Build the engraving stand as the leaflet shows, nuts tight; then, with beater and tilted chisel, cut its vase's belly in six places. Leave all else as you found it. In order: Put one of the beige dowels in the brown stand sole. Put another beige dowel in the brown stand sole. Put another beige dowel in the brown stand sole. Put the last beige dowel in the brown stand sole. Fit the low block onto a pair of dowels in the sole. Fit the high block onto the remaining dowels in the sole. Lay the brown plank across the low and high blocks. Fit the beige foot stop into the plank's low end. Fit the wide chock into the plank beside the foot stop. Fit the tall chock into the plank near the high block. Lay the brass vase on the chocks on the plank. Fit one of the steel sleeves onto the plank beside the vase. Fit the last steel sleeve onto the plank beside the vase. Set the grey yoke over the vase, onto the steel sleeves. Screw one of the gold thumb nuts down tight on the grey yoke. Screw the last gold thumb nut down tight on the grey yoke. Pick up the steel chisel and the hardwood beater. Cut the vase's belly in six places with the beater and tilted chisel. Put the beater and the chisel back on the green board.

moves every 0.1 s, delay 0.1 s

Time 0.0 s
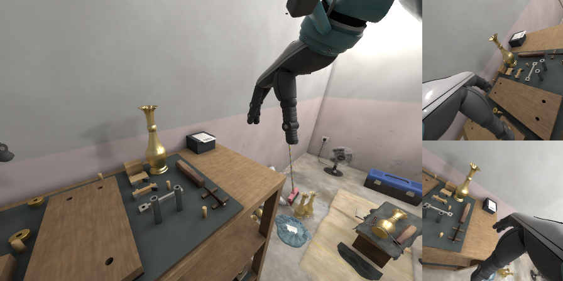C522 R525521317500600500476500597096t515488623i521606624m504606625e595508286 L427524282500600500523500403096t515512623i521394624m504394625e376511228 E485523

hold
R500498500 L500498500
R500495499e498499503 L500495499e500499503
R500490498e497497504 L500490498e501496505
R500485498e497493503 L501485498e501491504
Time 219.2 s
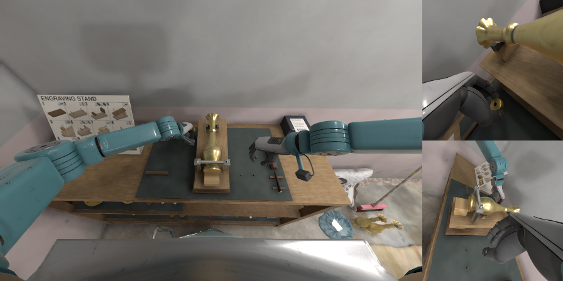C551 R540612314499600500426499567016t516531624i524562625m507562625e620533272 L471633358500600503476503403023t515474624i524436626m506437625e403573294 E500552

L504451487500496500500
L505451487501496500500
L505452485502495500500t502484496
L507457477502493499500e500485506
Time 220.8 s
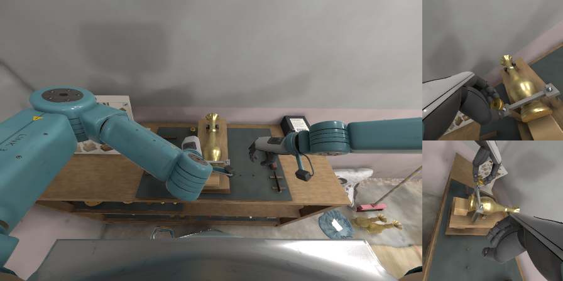C551 R540612314500600500426499567016t516531624i524562625m507562625e619533273 L484606315500598520522520405023t515474624i524437626m506437625e424551309 E500552

hold
L500500500
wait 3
L500500500
L500501500e502495501
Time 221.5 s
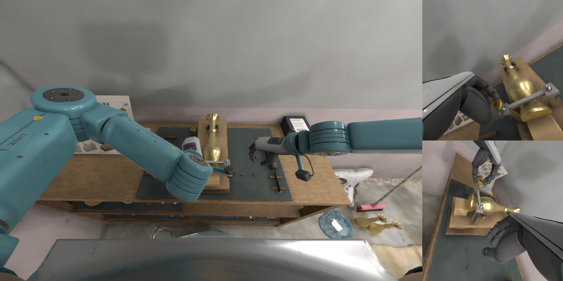C551 R540612314500600500426499567016t516531624i524562625m507562625e620533273 L484606314500598520522520405023t515474624i524437626m506437625e425551309 E500552

L500503500e504491502
L500503501e504491502
L500504501e503493501
L500505501e503494501
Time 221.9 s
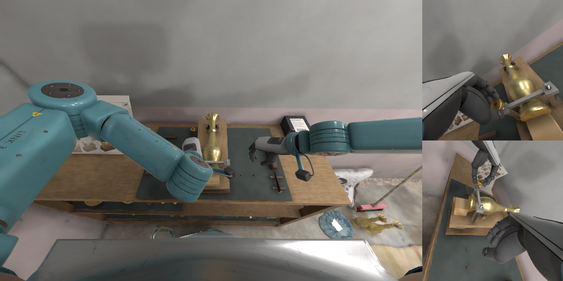C551 R540612314500600500426499567016t516531624i524562625m507562625e619533272 L484607315500598520522520405023t515474624i524437626m506437625e426548310 E500552

L499506500e503495501
L500507501e503496501
Le502496501
hold
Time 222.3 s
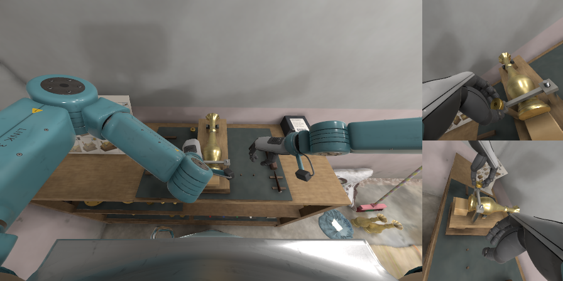C551 R540612314500600500426499567016t516531624i524562625m507562625e620533272 L484610315500598520522520404023t515474624i524437626m506437625e427546310 E500552

hold
hold
L500500500500511502500
L500500500500524505500
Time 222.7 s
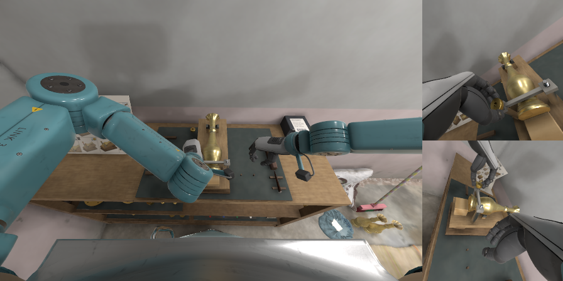C551 R540612314499600500426499567016t516531624i524562625m507562625e619533272 L484610315500598520517520403023t515474624i524437626m506437625e426545310 E500552

L500500501500539507500e471470495
L500500501500550509500
L500500500500555509500m500505498
L500500500499555510500
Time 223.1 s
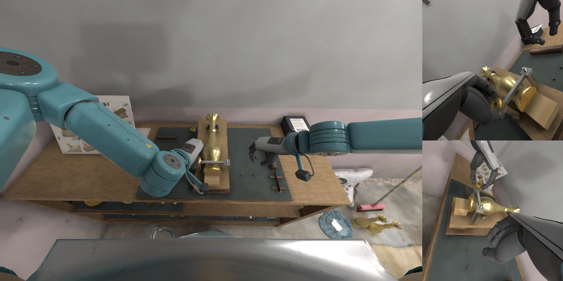C551 R540612314499600500426499567016t516531624i524562625m507562625e620533273 L485610315501598520451518415023t516475624i524437626m506437625e411532306 E500552

L500501500499556510500e474462482
L501501500500556509500
L500500499500556509500
L501500500499553509500
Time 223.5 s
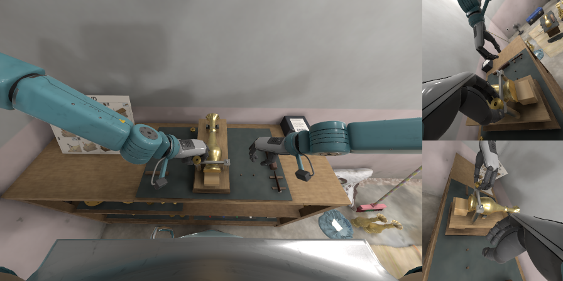C551 R540612314500600500426499567016t516531624i524562625m507562625e620533273 L485610315503598519403507479023t516474624i524436626m506437625e407515301 E500552

L501499500499541507500
L500499499499529505500e519490502
L499500499500523504500
L499500499500523505500t499484496
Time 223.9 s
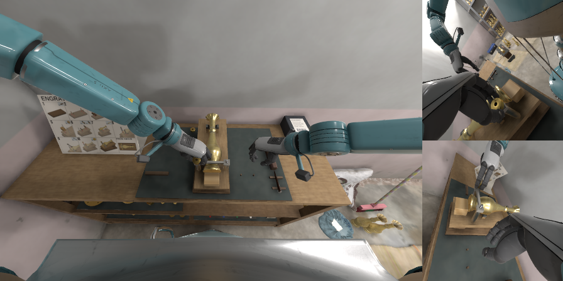C551 R540612314500600500426499567016t516531624i524562625m507562625e620533272 L485610315504598517404499527023t516474624i524436626m506437625e416508301 E500552

L500500500500524505500
L500500499499534506500
L500500499499547508500e519518512
L501500499500554510500e517531515
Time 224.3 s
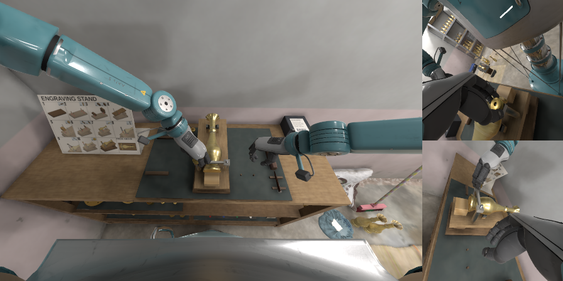C551 R540612314500600500426499567016t516531624i524562625m507562625e620533273 L485610315503599516430491571023t515474624i524436626m506436626e422512304 E500552

R500500500500499500500 L500500499500555510500e518537515
L499500499500555510500e522537513
L499500499500555510500
Re500500500 L499500500501555510500e536518505
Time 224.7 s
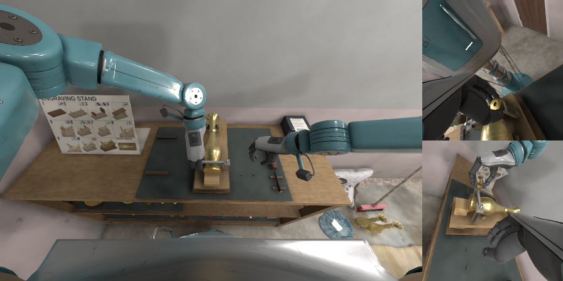C551 R540612314500600500425499567016t516531624i524562625m507562625e619533272 L485609314502599515495485599023t514474624i524436626m506436626e428523309 E500552

L499500500501555511500
L499500500500555511500t503485496i499511497e536505499
L499500500500554510500e525513500
L499500500500545508500e510519501
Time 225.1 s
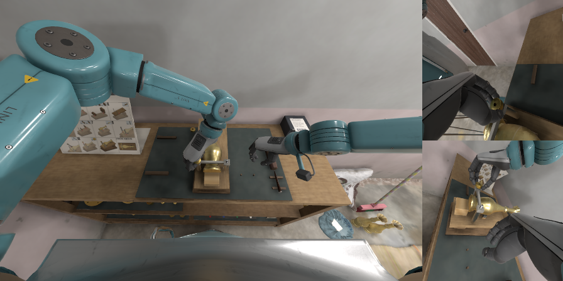C551 R540612314500600500425499567016t516531624i524562625m507562625e619533273 L484610314499599515577491563023t515474624i525437626m506436626e445530310 E500552

L499500500501533506500e504517501
L499500500501518504500
hold
hold
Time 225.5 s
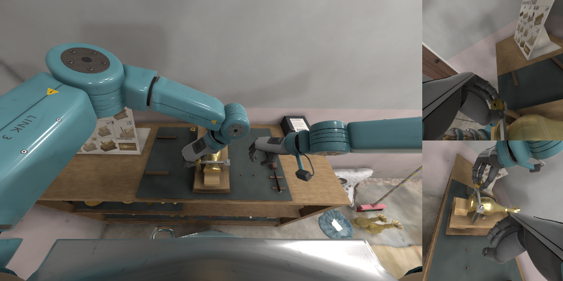C551 R540612314500600500425499567016t516531624i524562625m507562625e619533273 L484610314498599516593496536023t515474624i525437626m506437625e446535310 E500552

L499500501500500500500
R500500500
hold
Lt502487497i498508498m500504499
L500500501500502499500t501495499i499503499m500502499
L500499502501504498500t500501500i500499500m500499500
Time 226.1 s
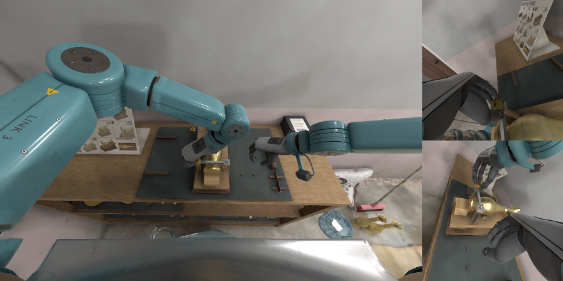C551 R540612314500600500425499567016t516531624i524562625m507562625e619533273 L484610314498599516594496534023t515475624i525437626m506437626e446534310 E500552

L500499502501504498500t500501500i500499500m500499500
L500500501501501499500t500502500i500499500m500498500
L500500500500491498500t500502500i500498500m500499500
L500500500500478496500t500505500i500494500m500495500
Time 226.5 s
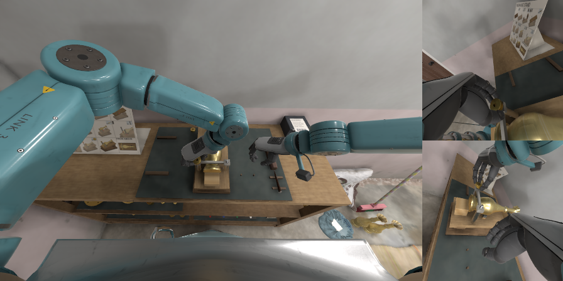C551 R540612314500600500425499567016t516531624i524562625m507562625e619533273 L484610315501598518593493536028t515477624i525435626m506433626e445534310 E500552

L500500500500462493500t500503500i500494500m500494499
L500501500500450491500t501500500i499496500m500496499
L499501500499445490500t500498500
L499500500500444490500
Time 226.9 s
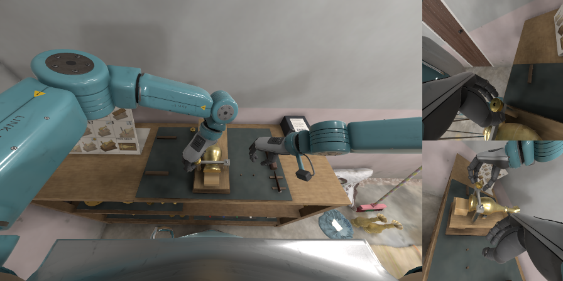C551 R540612314500600500425499567016t516531624i524562625m507562625e619533273 L484610315501598518550484585035t515478624i524429626m506428625e435538311 E500552

L500500499500443490500t500499500m500501500
L500500499500443489500
L500500500500443489500
L500500499500444489500
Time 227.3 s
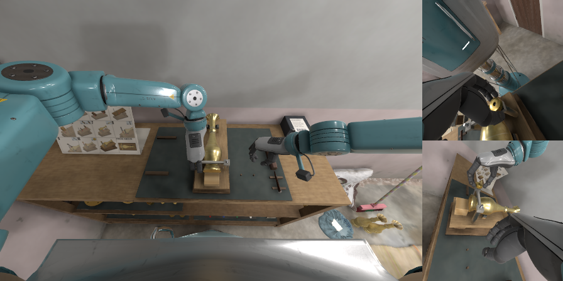C551 R540612314499600500425499567016t516531624i524562625m507562625e619533273 L484610315500598518467483593033t515478624i524429626m506429625e415540308 E500552

L500500499500444489500
L500500499500444490500
L500500499500452491500e472486485
L500500499500461492500
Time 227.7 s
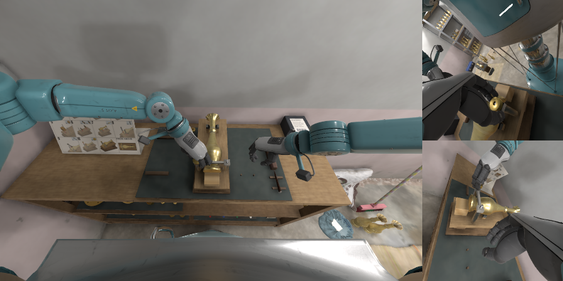C551 R540612314500600500425499567016t516531624i524562625m507562625e620533273 L484610315499598518409492541033t515478624i524429626m506429625e399538301 E500552

L501500499500465493500e483494490
L505499496499474494500e483528489
L503499497500483495500e482561483
L500500500500488497500e487574478
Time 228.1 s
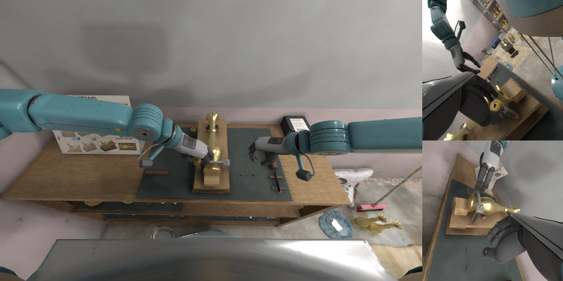C551 R540612314500600500425499567016t516531624i524562625m507562625e619533273 L485610314501598517400500504034t515478625i524429626m506429625e392548296 E500552

L498501501500490499500e497571476
L499500501501490499500e505563476
L500500501501490498500e510555476
L500500501500491498500e514549477
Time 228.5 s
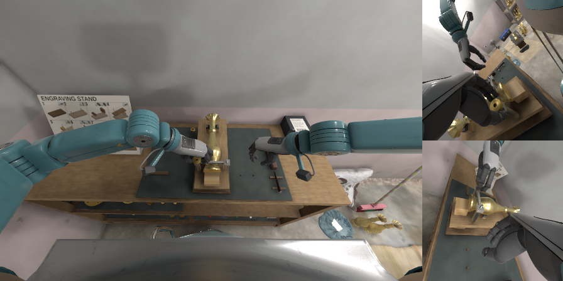C551 R540612314500600500425499567016t516531624i524562625m507562625e619533273 L485610314501598518401503489034t515478625i524429626m506429625e392575286 E500552

L500500500500491499500e517543478
L500500500501490499500e519538479
L500500500501490499500e519533480
L500500500500491498500e520529481
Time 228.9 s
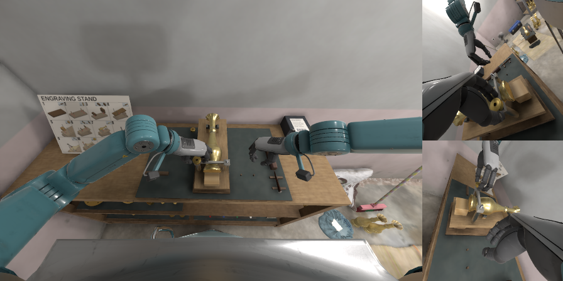C551 R540612314500600500425499567016t516531624i524562625m507562625e619533273 L484610314500598518403505475034t515478625i524429626m506429625e400591277 E500552

L501500500500491498500e521525482
L501500500500487498500e530531476
L501500500501479497500e547538464
L500501500500479497500e545532465
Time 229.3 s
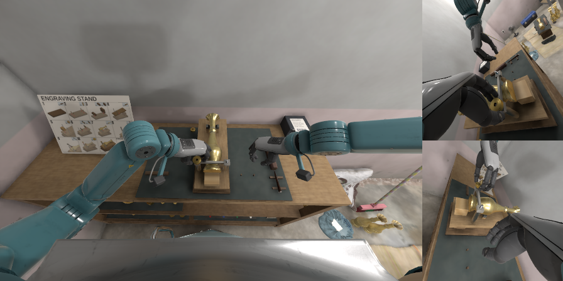C551 R540612314500600500425499567016t516531624i524562625m507562625e620533272 L485610315501598518411509455034t515478625i524429626m506429625e413605265 E500552

hold
hold
hold
hold
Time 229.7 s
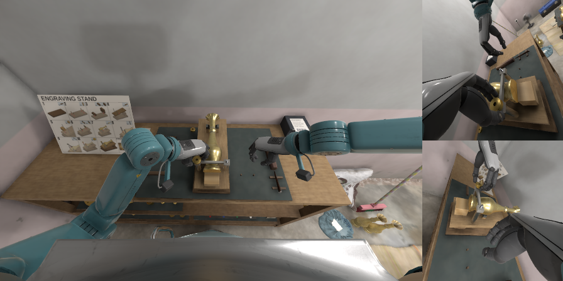C551 R540612314500600500425499567016t516531624i524562625m507562625e620533272 L484610315500598517416510447034t515478625i524429626m506429625e419608261 E500552

L501499499500499500500t500495500i500507499m500505500
L500500500500498500500e506503496
L500500500500497500500t500495500i500506500m500505500e507504494
Lt500500499i499500500m500505500e505503495
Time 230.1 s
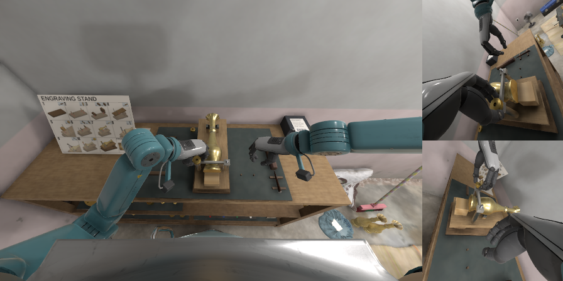C551 R540612314500600500425499567016t516531624i524562625m507562625e619533273 L484610315500598517417510445026t515474625i524435625m506433625e420609260 E500552

L500500500500499500500t500496499i499502499m500501499
L500501500500501500500t501489497i499505498m500504498
L500500500500511502500t501486497i499506499m500505498e504501502
L500500500500524504500m500505498
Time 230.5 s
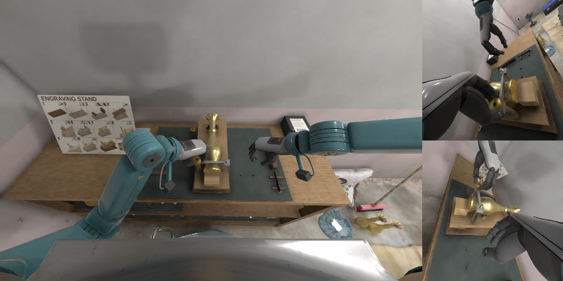C551 R540612314500600500425499567016t516531624i524562625m507562625e619533273 L485610315500598517414509449024t515473624i523435625m506434625e422610260 E500552

L500500500500539507500i499506498
L500500500500550509500
L499500500500555509500t501487497i500506498m500505498
L500500500500557509500t501485496i500507498m500506498e489464549
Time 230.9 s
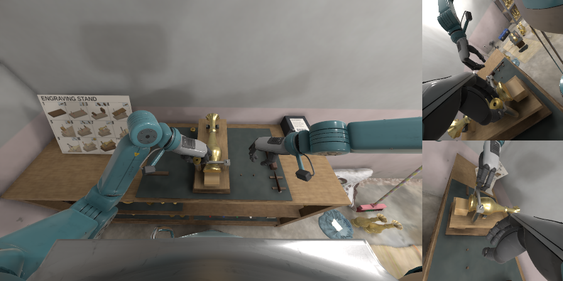C551 R540612314500600500425499567016t516531624i524562625m507562625e620533273 L484610314500598518401498514023t515473624i523435625m506435625e418602274 E500552

L500500500500557510500t501483496i499508498m500507498e488452554
L500500500500557510500t501482495e492443554
L500500500499557510500e502438550
L500500500499556510500i499508498m499507497e513436544
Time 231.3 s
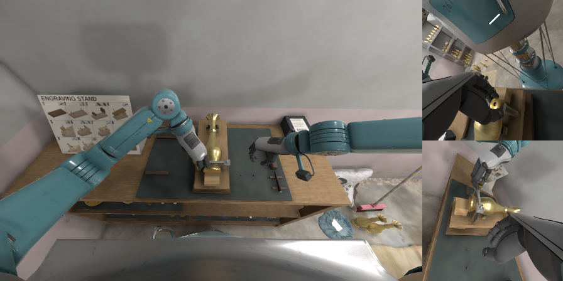C551 R540612314500600500425500567016t516531624i524562625m507562625e620533273 L484610315501598518446485583023t516473624i524435625m507435625e415579296 E500552

L500500500499556510500e523437537
L500500500500556510500e532439530
L500500500500556510500e537446521
L500500500500556510500e540453513
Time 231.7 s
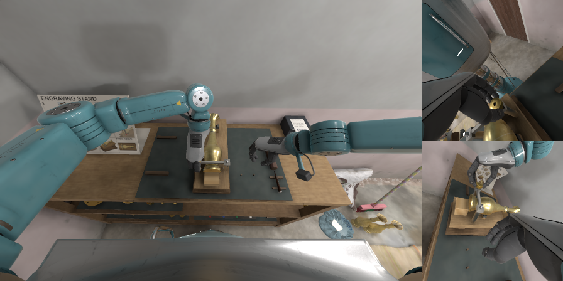C551 R540612314500600500425500567016t516531624i524562625m507562625e619533273 L484610315501598518526482595022t516472624i524435625m506435625e428553309 E500552

L500500500500557510500e539459507
L499500500500555510500e532470502
L500500500500545508500e525476500
L500500500499532506500e518480499
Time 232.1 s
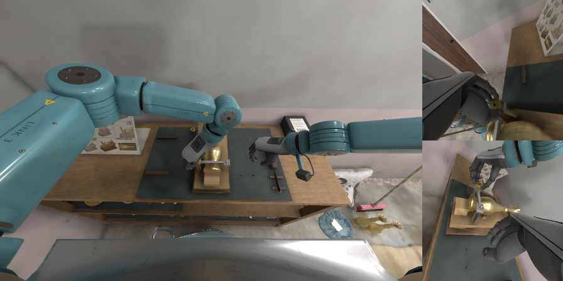C551 R540612314500600500425499567016t516531624i524562625m507562625e619533273 L484610315501598518587490549022t516472624i524435625m506435625e442539310 E500552

L499500500499518503500
Lt500483495
hold
hold
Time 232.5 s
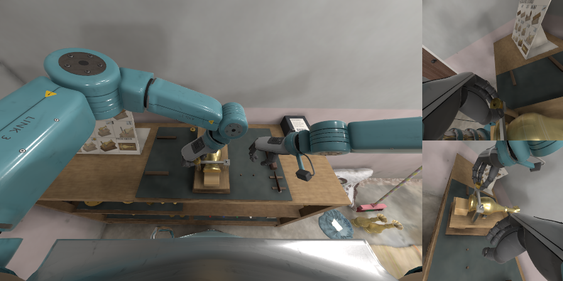C551 R540612314500600500425499567016t516531624i524562625m507562625e619533273 L484610315501599517594493534022t515472624i524436625m506435625e444536310 E500552

L499500500500501500500t500491498i499504499m500504499
L499500500500503501500t501500500i500499500m500501500
L500500500500503501500t500501500m500499500
L500500500500500500500t500501500i500498500m500498500
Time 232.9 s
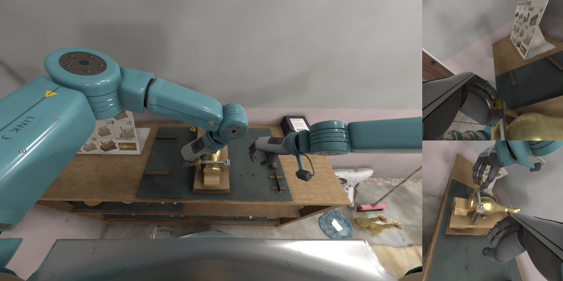C551 R540612314500600500425499567016t516531624i524562625m507562625e619533273 L484610315500599517595494531025t516474624i524434625m506434625e445536310 E500552

L500500500500490498500t500501500i500498500m500497500
L500500500500477496500t500502500i500497500m500497500
L499501500500462493500t500503500i500497500
L499501500500450491500t500502500
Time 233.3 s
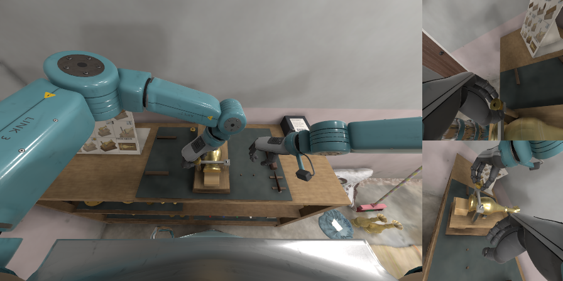C551 R540612314500600500425499567016t516531624i524562625m507562625e619533273 L484610315501599517580489559030t515476624i524432625m506431625e441538311 E500552

L500500500500445490500i500498500m500499500
L500500500500444490500
L500500499500444490500m501499500
L500500499500445490500e454503492
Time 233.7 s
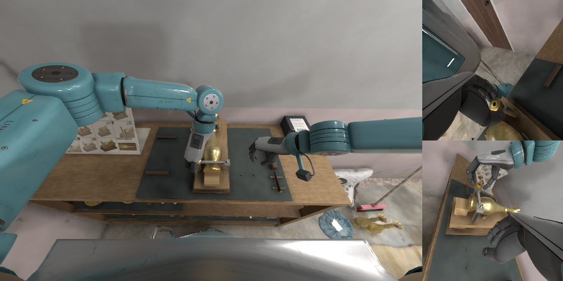C551 R540612314500600500425499567016t516531624i524562625m507562625e619533272 L484610315500598518509482598033t515477624i524430625m506430625e425542310 E500552

L500500499500445490500
L500500500500444490500
L500500499500444489500
L500500499500446489500
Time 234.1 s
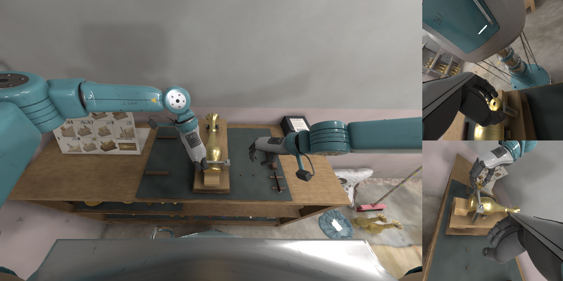C551 R540612314499600500425499567016t516531624i524562625m507562625e619533273 L484610315499598518440485579033t515478624i524430625m507430625e410543306 E500552

L500500499500451491500
L500500500501457492500
L501500499500464493500e481501488
L501499498500476494500
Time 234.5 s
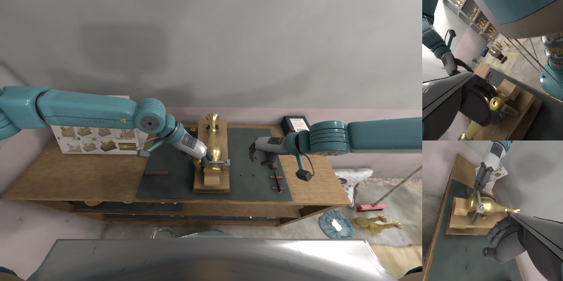C551 R540612314499600500425499567016t516531624i524562625m507562625e619533273 L484610315499598518401496516033t515478624i524430625m507430625e394541299 E500552

L503500497500486496500e490521492
L504500498500491497500e492548487
L502500500500491498500e494568480
L499500501500490499500t500499500e501569476
